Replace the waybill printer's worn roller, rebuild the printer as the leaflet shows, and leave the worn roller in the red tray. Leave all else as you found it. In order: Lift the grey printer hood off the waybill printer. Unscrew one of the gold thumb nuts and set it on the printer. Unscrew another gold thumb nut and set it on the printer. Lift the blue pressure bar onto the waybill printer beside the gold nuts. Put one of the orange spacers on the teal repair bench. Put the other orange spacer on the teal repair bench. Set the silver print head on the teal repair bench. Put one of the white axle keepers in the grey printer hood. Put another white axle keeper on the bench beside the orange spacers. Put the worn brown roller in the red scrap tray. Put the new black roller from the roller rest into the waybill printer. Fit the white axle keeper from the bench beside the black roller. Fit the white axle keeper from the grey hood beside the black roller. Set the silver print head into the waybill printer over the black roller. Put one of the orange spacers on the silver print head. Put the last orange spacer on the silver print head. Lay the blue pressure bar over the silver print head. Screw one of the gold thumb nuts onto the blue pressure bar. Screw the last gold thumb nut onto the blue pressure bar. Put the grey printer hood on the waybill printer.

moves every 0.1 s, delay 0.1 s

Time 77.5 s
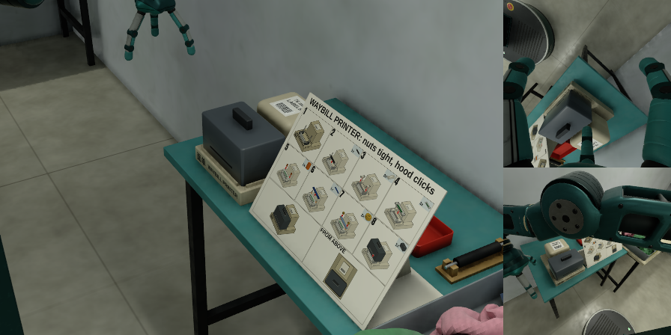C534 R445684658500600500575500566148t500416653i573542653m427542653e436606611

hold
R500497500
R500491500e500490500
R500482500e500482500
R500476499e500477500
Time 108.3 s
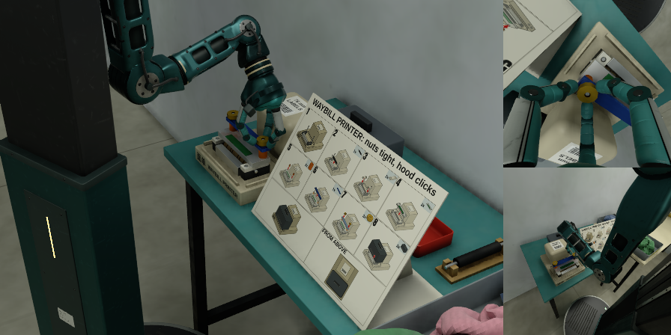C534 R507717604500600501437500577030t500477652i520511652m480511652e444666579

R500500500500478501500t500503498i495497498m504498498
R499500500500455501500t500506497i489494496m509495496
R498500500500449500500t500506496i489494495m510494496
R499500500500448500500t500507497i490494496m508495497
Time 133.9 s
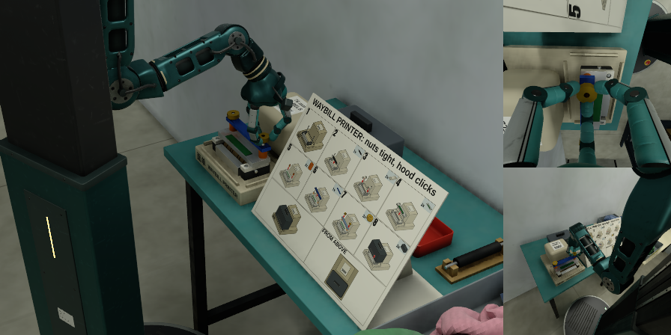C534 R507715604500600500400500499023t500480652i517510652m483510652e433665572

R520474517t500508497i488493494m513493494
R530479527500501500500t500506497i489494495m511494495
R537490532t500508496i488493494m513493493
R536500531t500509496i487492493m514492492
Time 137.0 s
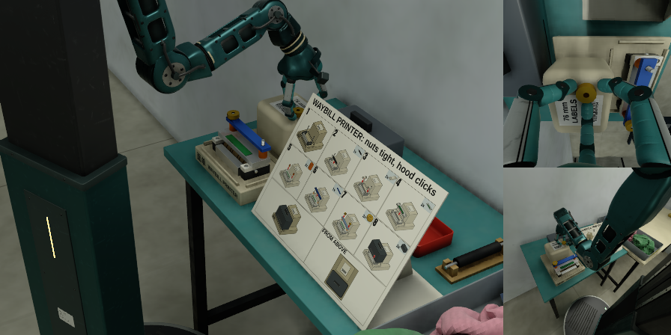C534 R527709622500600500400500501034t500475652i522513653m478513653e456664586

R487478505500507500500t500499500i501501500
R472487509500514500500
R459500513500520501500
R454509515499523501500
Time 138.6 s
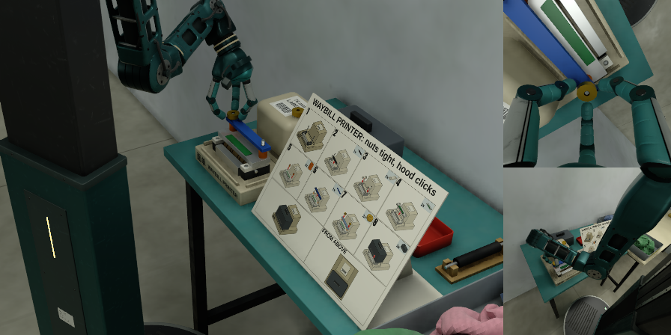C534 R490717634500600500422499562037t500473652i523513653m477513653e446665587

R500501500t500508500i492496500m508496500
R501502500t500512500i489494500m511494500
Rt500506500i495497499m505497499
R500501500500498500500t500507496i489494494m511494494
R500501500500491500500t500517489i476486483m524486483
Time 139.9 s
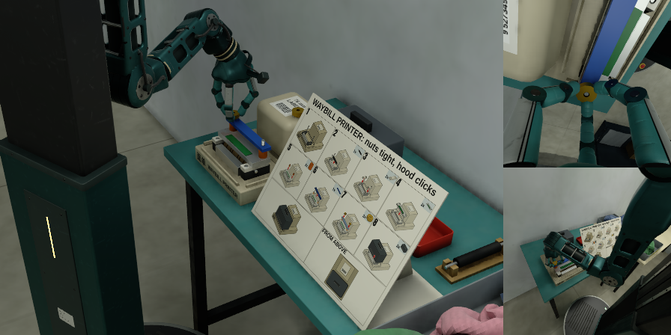C534 R489718634499600499406499466022t500480651i516510652m484509651e438666572

R501500500501520500500t500498500i501501500m499500500
R500501501500543500500m500500499
R500500501500551500500i501501500
R501500501500553500500
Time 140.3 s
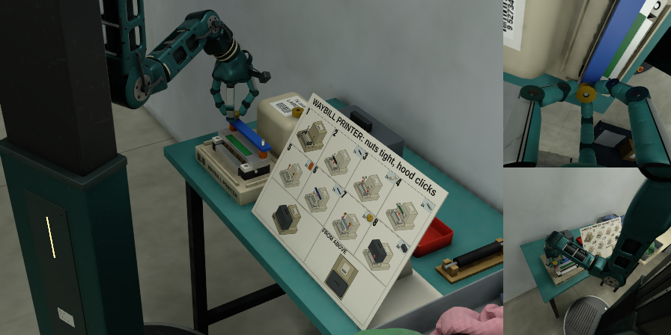C534 R490718634499600500405499469028t500477652i518511652m481511652e439666573

R501500501500553500500
R500500501499553500500t500503501m499501501
R500500500499553501500
R500500500499529501500t500503501
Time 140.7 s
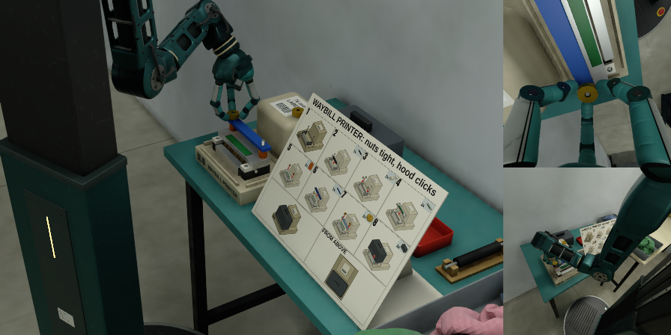C534 R490717634500600501407500537029t500477652i520511652m481511652e445666583

R500500500499486501500t500504498i493496497m507496497
R499500500500457501500t500514492i480488489m520489489
R499500500500448500500t500521488i472484482m527485483
R499499500500447499500t500523487i471483480m527484481
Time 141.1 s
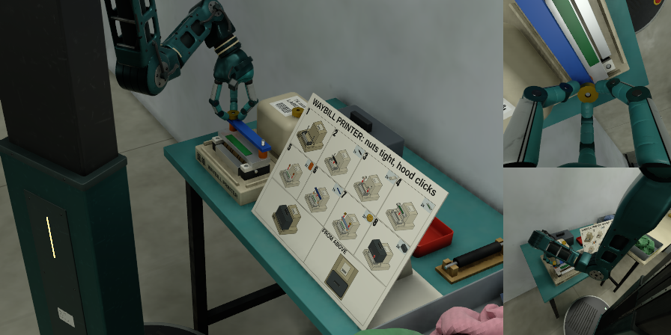C534 R490718634499600500409499542024t500480652i518510652m483510651e445666583

R499499499501447500500t500524486i469482477m529483479
R499499499501448500500t500513494i483490491m516491491
R499499499501450500500t500499500i500500501m500500501
R500498499501466499500i501500500m499501500
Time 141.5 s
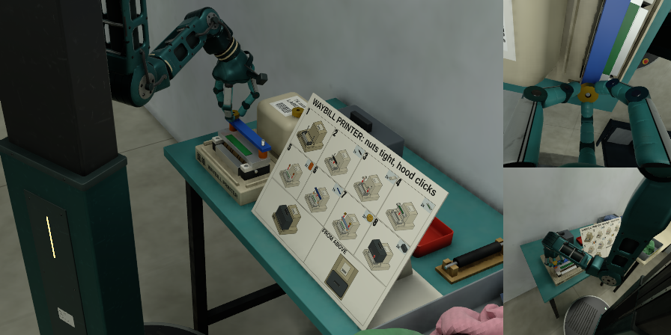C534 R490718635499600499407499464022t500481651i518510651m484509651e439666573

R500499499501504499500t500498500i501501500m498501500
R500500499501535500500i501501499
R500501500500549501500
R500500501500553501500
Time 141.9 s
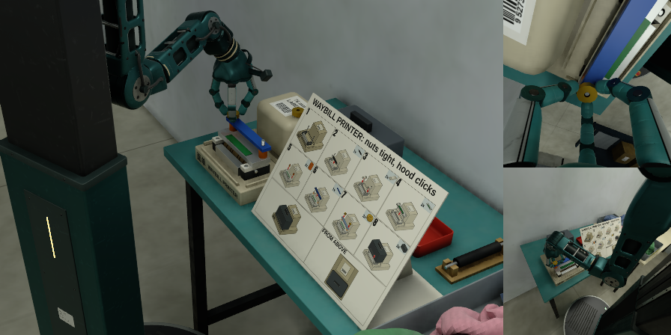C534 R490717634500600500408500461028t500478652i519511652m481511651e438666572

R500500501500553500500
R500500500499553500500t500498501i499500501m498501501
R500500500499553500500i498499501
R500499501499548500500
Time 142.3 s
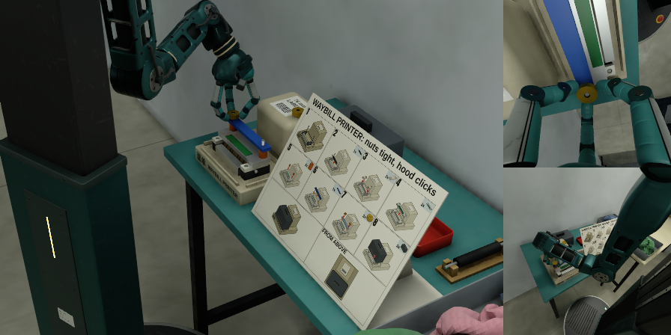C534 R490718634500600501408499539029t500478652i520512651m481511652e444666582

R500499501499528501500i496498500
R500500500500509501500t500507497i492495496m509495496
Rt500518492i479488487m523487488
Rt500527485i468482476m532481477
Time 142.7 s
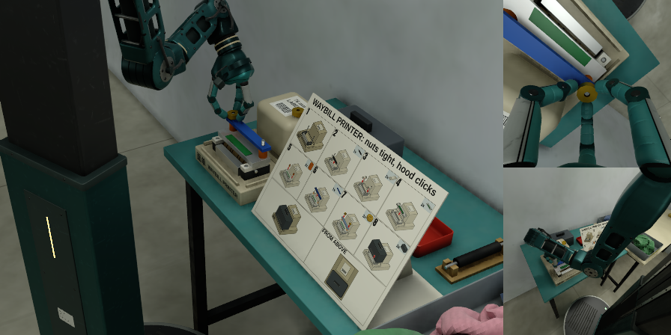C534 R490717634500600500435500576027t500477652i518510652m480511652e448665589

R500500500499495500500t500519491i476486484m524486485
R500499500500475500500t500512495i483490490m516491491
R500499500500456500500t500509496i485492492m513493493
R500499500500448500500t500508497i487493494m511494495
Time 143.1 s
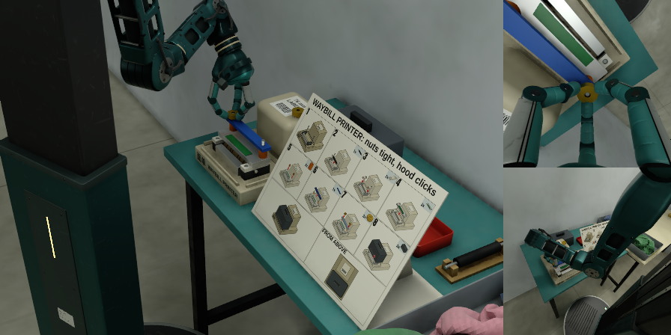C534 R490718634500600500423500564022t500481651i517510651m483510651e447665587

R500500500501447500500i487492493m512494494
R500500500501448500500t500509496i486492493m513493494
R500500499501448500500t500507497i489494495m509495496
R500500499501450500500t500502499i497498499m503499499
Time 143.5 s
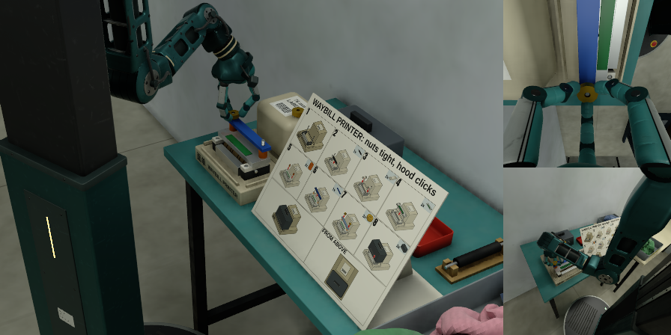C534 R490717634499600499400499490023t500480651i517510652m483510651e441666576

R500500500501456499500t500499500i501500500m499500500
R500500500501488500500t500498500i501501500
R500500499501526500500t500498500i501501500m499501500
R500501500500546500500
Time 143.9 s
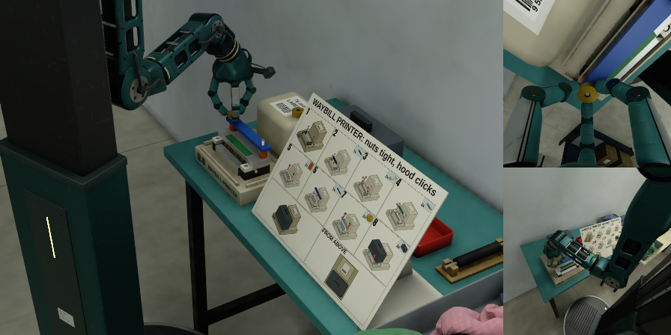C534 R490717634500600500419500442027t500478651i519511652m481511652e437666571

R500501501500552500500
R500500501500553500500
R500499501499553500500t500499501m499500501
R500500501499553501500t500503501i496498500m503498501
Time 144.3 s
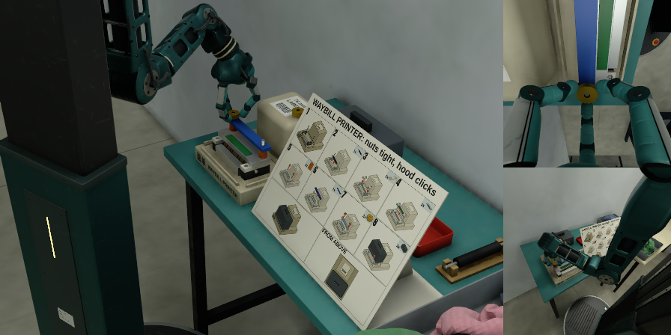C534 R490718634500600501401500512029t500477651i519511652m480511652e442666578

R500500500499551501500
R500500500499521501500t500504500i501500500m504498500
R500500500500479501500t500502499i496498498m504498498
R500500500500454501500t500505497i490495495m508495495
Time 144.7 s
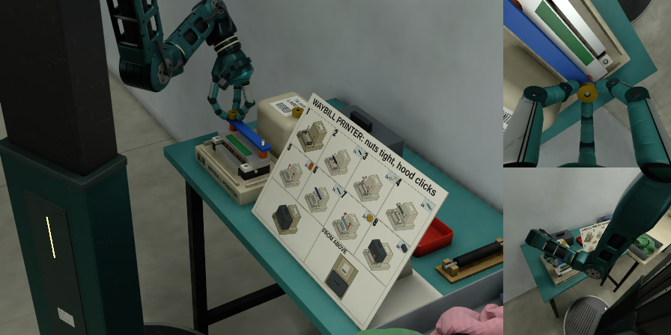C534 R490717634500600501427500568026t500479653i519511653m481511653e447665587

R499500499500447500500m507496496
R500499499500446499500t500506497m507496496
R500499499501447500500
R501499499501449500500t500503499i496498498m503498498
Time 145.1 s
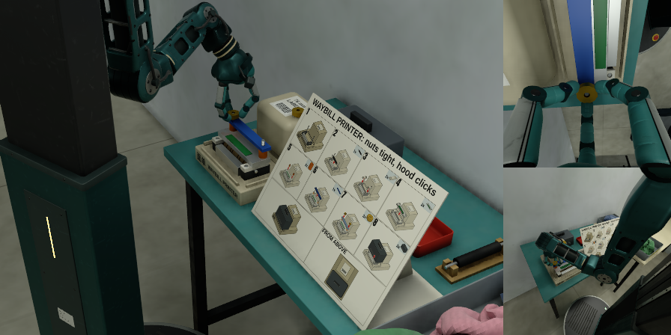C534 R490718634499600499400499498024t500479652i518510652m483510652e441666577

R501499499501450500500t500499500i501500500m499500500
R501499500501473499500i501501500
R501499500501512499500t500498500i502501500m499501500
R500500500500539500500t500497500i502501500m499501500
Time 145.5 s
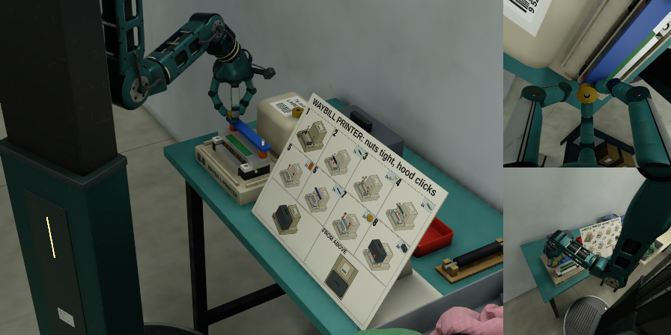C534 R490718634499600499420499440027t500478652i519511652m482511652e437666571

R500500501500550500500t500498500
R501500501500553500500
R500500501500553500500m499501500
R500500501500553500500t500503500i496498500m503498500
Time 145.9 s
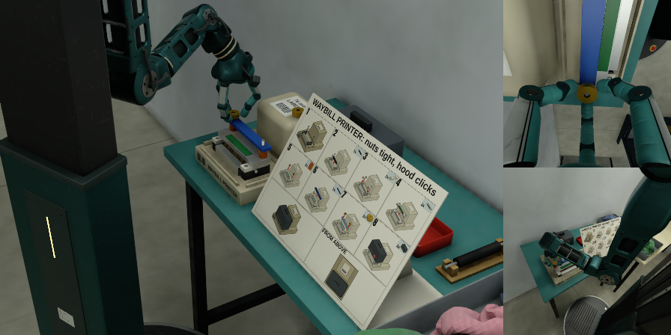C534 R490717634500600500400500494031t500476652i521512652m480511652e442666577

R500500501499553501500t500504500m504498500
R500500500499537501500i496498500
R500500500499495501500t500499500i499500500m501500500
R499500500500461501500t500503499i494496497m504498498
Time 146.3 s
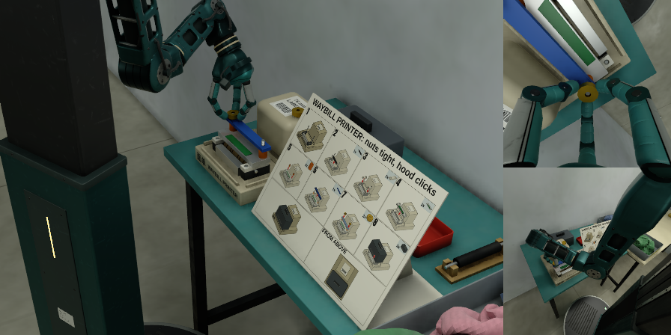C534 R490717634501600501427500568027t500478652i520511653m482510653e447665588

R499500499500449500500t500506498i489494495m508495496
R499500499500447500500t500509496i487493493m511493494
R500500499500446500500i487492493m513493493
R500500499501447500500t500505498i492496497m507496497
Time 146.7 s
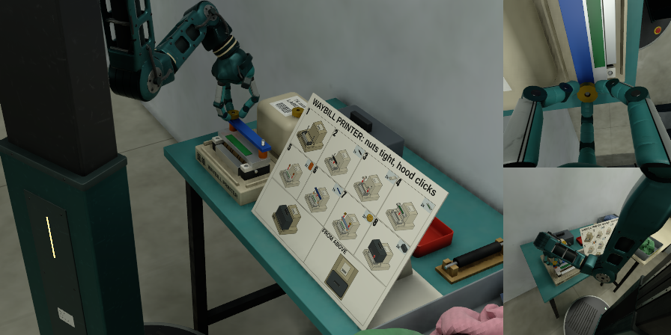C534 R490717635499600500400499507024t500480652i518510652m483510652e442666578

R500500499501450500500t500501500i499499500m501499500
R501499499501460499500t500499500i501501500m499501500
R501500499501496499500t500498500i502501500m498501500
R501501499500531500500t500497500i502501500m498501500
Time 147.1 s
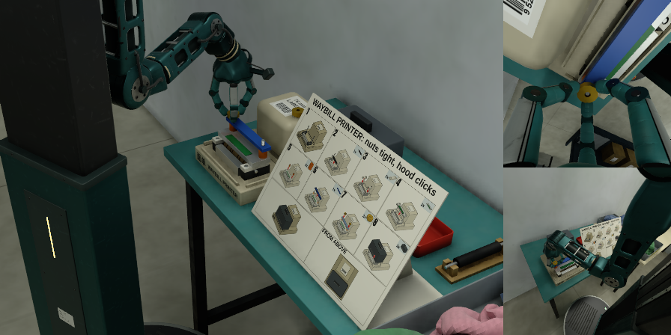C534 R490717635499600499417499445025t500479652i519511653m482510652e437666571

R500501500500547501500t500497500i502501500
R500500501500551500500i502501500m499501500
R500499501500553500500m498501500
R500499501500553500500t500501501i498499500m502499500
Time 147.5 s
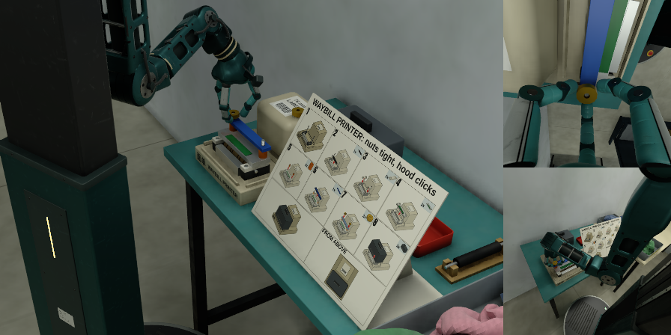C534 R490718634499600500400499496031t500476652i521512653m480512653e441666576

R500500501499553500500t500503501i495497500m504497500
R500500500499550501500t500504501
R500500500499533501500t500505500i499499500m503498500
Rt500503499i496497498m504498498
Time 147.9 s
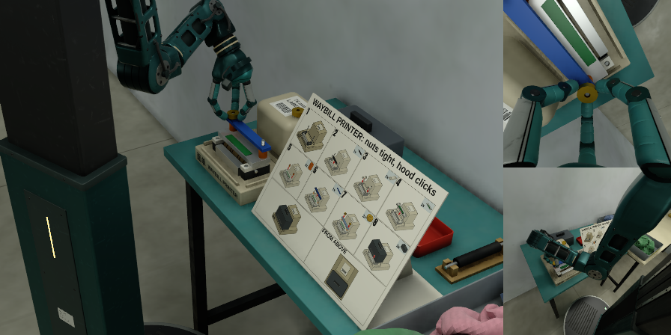C534 R490717634500600501421500561028t500477653i520511653m482511653e447665587

R500500500500502501500t500506497i491495495m509495495
Rt500509495i485492492m514492492
R500500500500498500500
R500499500500480500500
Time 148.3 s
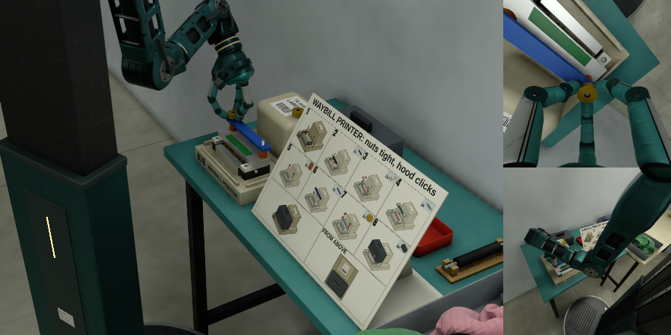C534 R490718634500600501435499576024t500480652i518510652m483510652e448665589

R500499500500459500500
R500498499500449500500i487493494m512493494
R500498499500447500500
R500499499501447500500
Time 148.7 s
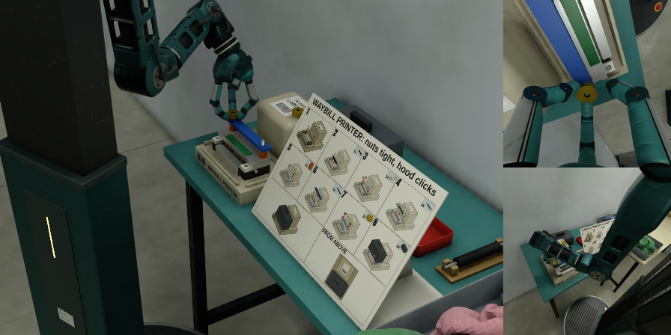C534 R490718635499600500406499534024t500480652i518510652m483510652e444666582

R500499499501448500500t500507497i490494495m510494495
R501499499501450499500t500503499i496498498m504498498
R501499499501452499500t500499500i501500500m499500500
R501499500501480500500
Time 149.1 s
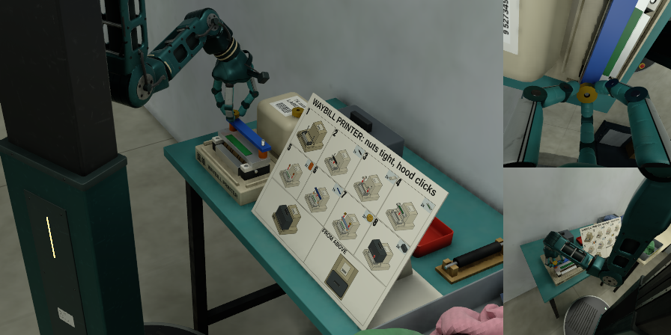C534 R490718634499600499410499457024t500480652i518510652m483510652e439666572

R501499500501520500500t500498500i502501500m499501500
R500500500501543500500t500498500i502501500m499501500
R500500501500551500500t500498500
R500500501500553500500
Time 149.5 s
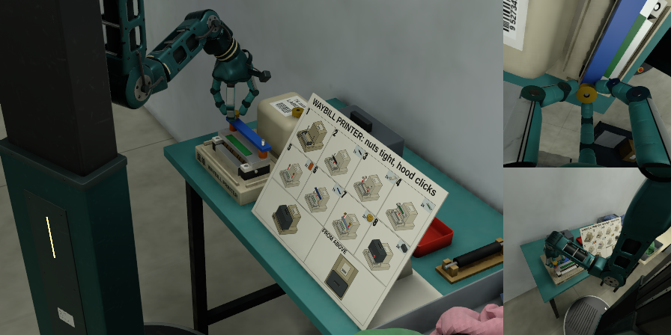C534 R490717634500600500405500468029t500477652i520511652m480511653e439666573

R500500501500554500500i501501500m499501500
R500500500499553501500t500504500i496498500m504498500
R500500500499553501500
R500500500499529501500t500504500
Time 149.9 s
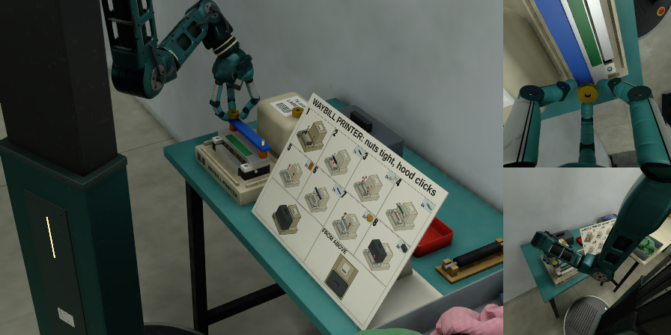C534 R490717634500600501412500547030t500477652i520512652m480512653e445666583

R500500501499486501500t500501499i497498498m503498498
R499501500500457501500t500505497i491495495m508496495
R499500499500448500500t500509495i486492492m512493493
R499500499500447500500t500510496
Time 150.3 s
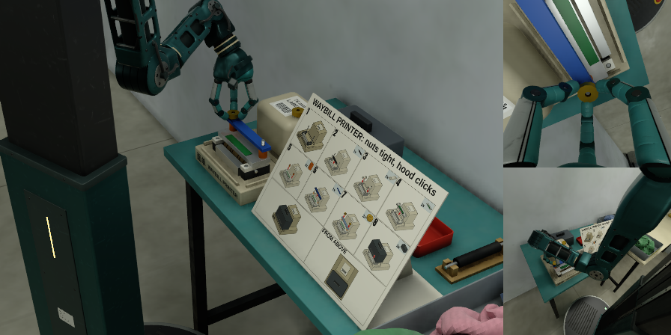C534 R490717635500600500414500550026t500479652i519511653m483510652e445666583

R500500499500446500500
R500499499501448500500t500504499i493496498m505497498
R500499498501450500500t500499500i500500501m500500501
R501499499501466499500t500499500i501501500m499501500
